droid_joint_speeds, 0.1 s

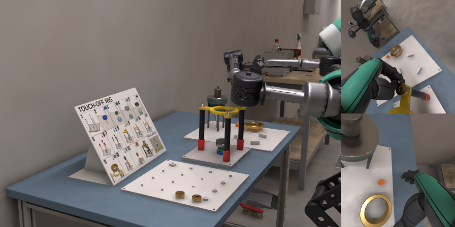R joints 112 66 -103 77 -98 77 -134, 565 -456 119, -27 18 -94, 78 -53 -33, 96, tips 15 -25 116, 21 119 116, 4 120 117, -12 120 114, -28 115 94. L joints 104 23 -81 89 107 -66 -21, 479 -86 210, 1 0 -100, -5 100 0, 0, tips 8 -59 115, 25 -56 126, 6 -60 128, -10 -43 56, -22 -42 51. Torso joints 225. Base. Camera -89 1592 587, 46 -86 -24, -88 -48 1

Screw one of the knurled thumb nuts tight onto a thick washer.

[-0.06, -0.11, -0.01, -0.19, 0.05, -0.04, -0.08, 0.00, 0.000, 0.000, 0.000, 0.000, 0.000, 0.000, 0.000, 0.000, 0.000, 0.000, 0.000, 0.000, 0.000, 0.000, 0.000, -0.12, -0.17, 0.08, -0.36, 0.19, -0.21, -0.55, 1.00, 0.000, 0.000, 0.000, 0.000, 0.000, 0.000, 0.000, 0.000, 0.000, 0.000, 0.000, 0.000, 0.000, 0.000, 0.000, 0.000, -0.004, 0.001, 0.00]
